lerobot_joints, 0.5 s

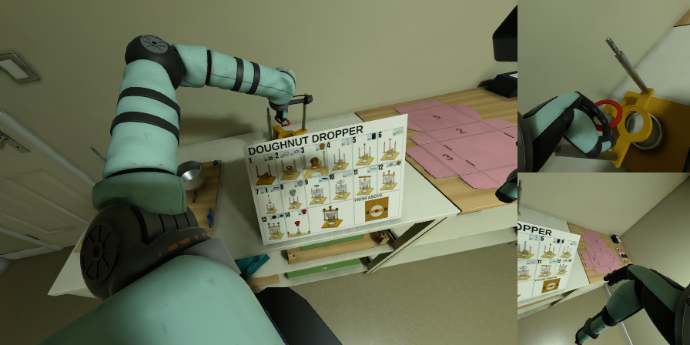R joints 143 48 -86 112 -112 99 -116, 405 11 371, 0 0 -100, 100 0 0, 81, tips 13 -10 103, 18 89 104, 3 90 105. L joints -51 131 43 93 96 -69 114, 519 495 164, 1 -2 -100, -54 -84 1, 0, tips 15 -29 90, 16 -45 92, 5 -37 54. Torso joints 209. Base. Head 52 41. Camera 131 69 530, 34 59 -73, 78 -61 -13
{"right_j1.pos": 143.1, "right_j2.pos": 48.2, "right_j3.pos": -86.3, "right_j4.pos": 112.1, "right_j5.pos": -112.5, "right_j6.pos": 99.5, "right_j7.pos": -116.4, "right_grip.pos": 100, "right_thumb_x.pos": 12.6, "right_thumb_y.pos": -10.3, "right_thumb_z.pos": 103.3, "right_index_x.pos": 17.8, "right_index_y.pos": 89.0, "right_index_z.pos": 104.3, "right_middle_x.pos": 3.4, "right_middle_y.pos": 89.6, "right_middle_z.pos": 105.3, "left_j1.pos": -51.1, "left_j2.pos": 131.4, "left_j3.pos": 42.6, "left_j4.pos": 93.2, "left_j5.pos": 96.3, "left_j6.pos": -69.3, "left_j7.pos": 113.7, "left_grip.pos": 0, "left_thumb_x.pos": 14.7, "left_thumb_y.pos": -29.2, "left_thumb_z.pos": 90.5, "left_index_x.pos": 15.7, "left_index_y.pos": -45.0, "left_index_z.pos": 91.6, "left_middle_x.pos": 5.2, "left_middle_y.pos": -37.4, "left_middle_z.pos": 54.3, "t1.pos": 208.8, "forward.pos": 0.0, "left.pos": 0.0, "turn_left.pos": 0.0, "pan.pos": 52.1, "tilt.pos": 41.5}

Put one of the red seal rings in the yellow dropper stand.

{"right_j1.pos": 143.1, "right_j2.pos": 48.2, "right_j3.pos": -86.2, "right_j4.pos": 112.1, "right_j5.pos": -112.5, "right_j6.pos": 99.5, "right_j7.pos": -116.4, "right_grip.pos": 100, "right_thumb_x.pos": 12.6, "right_thumb_y.pos": -10.3, "right_thumb_z.pos": 103.3, "right_index_x.pos": 17.8, "right_index_y.pos": 89.0, "right_index_z.pos": 104.3, "right_middle_x.pos": 3.4, "right_middle_y.pos": 89.6, "right_middle_z.pos": 105.3, "left_j1.pos": -56.8, "left_j2.pos": 136.4, "left_j3.pos": 39.7, "left_j4.pos": 92.8, "left_j5.pos": 89.2, "left_j6.pos": -58.0, "left_j7.pos": 115.5, "left_grip.pos": 0, "left_thumb_x.pos": 15.5, "left_thumb_y.pos": -33.1, "left_thumb_z.pos": 89.0, "left_index_x.pos": 16.1, "left_index_y.pos": -41.0, "left_index_z.pos": 89.4, "left_middle_x.pos": 5.2, "left_middle_y.pos": -37.5, "left_middle_z.pos": 54.6, "t1.pos": 208.8, "forward.pos": -0.1, "left.pos": 0.0, "turn_left.pos": 0.0, "pan.pos": 52.1, "tilt.pos": 41.4}
